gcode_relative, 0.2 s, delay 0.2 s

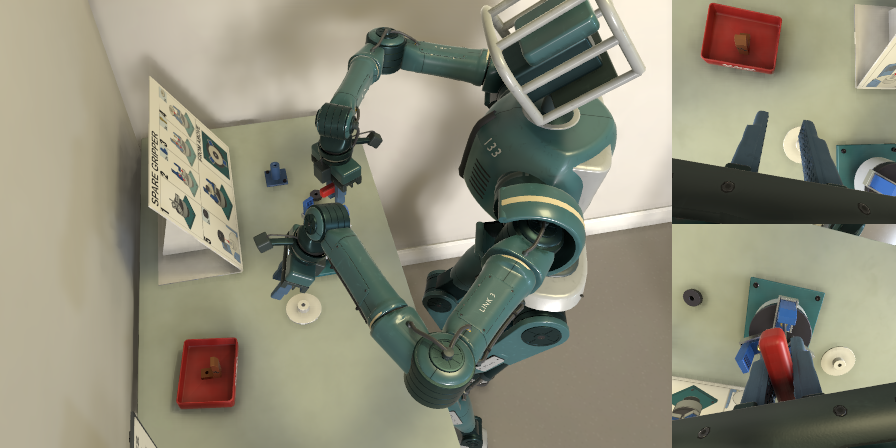R 414 55 1049, 0 -1 -100, -73 69 0, 15. L 478 301 1055, 45 7 -89, 17 -99 0, 32. Base. Camera 249 908 2006, 12 -63 -77, -98 -18 -1

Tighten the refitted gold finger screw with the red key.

T1 G91 G1 X0.3 Y-0.1 Z-4.1 A0.2 B0.1 C-1.0 S0.0
